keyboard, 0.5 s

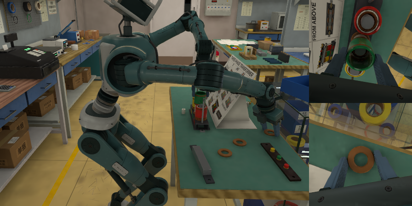R 488 510 968, 37 91 20, 48 0 -88, 51. L 209 399 1102, 0 100 1, -100 0 2, 52. Base. Camera 525, 0 37 93, 100 0 0

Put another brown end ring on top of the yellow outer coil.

R> f1 x5 L> f38 x5
